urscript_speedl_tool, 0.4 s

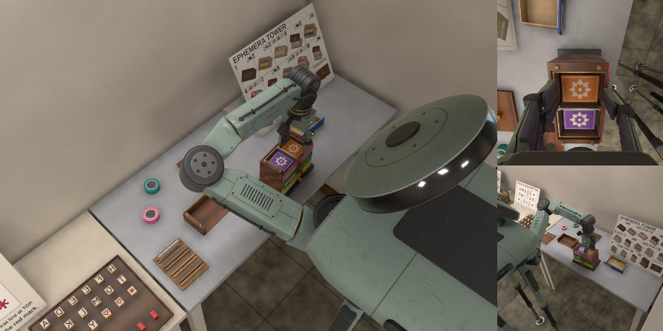R 143 1052 862, 0 100 0, 79 0 -62, 65. Base. Camera 2005, 0 81 59, 100 0 0

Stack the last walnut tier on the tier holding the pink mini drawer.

speedl(in_tool([-0.090, -0.042, -0.075, 0.00, 0.00, 0.02]), a=5)
rq_move(212)
set_base([0.000, 0.000, 0.000])
